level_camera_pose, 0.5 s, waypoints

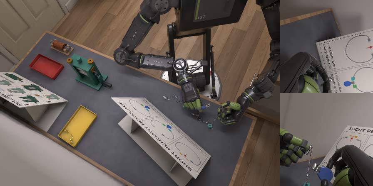R 169 934 333, 41 67 -62, -12 -63 -77, 12, tips 17 28 107, 17 65 108, 7 45 63, -10 43 56, -22 42 51. L 220 897 296, -100 3 -3, -4 -57 82, 0, tips 17 -38 107, 19 -52 108, 7 -45 62, -10 -43 56, -22 -42 51. Base. Camera 1871, -11 90 42, 99 12 0
R542733333541567438488437423012t500500500i500500500m500500500r500500500l500500500 L555724324400503497496443582000t500500500i500500500m500500500r500500500l500500500 B500500500

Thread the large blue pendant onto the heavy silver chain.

R541728333550550430496420440000t501505497i501492497r500499501l501499501 L555724324400504498496442581000t506482492i505520480 B501500500
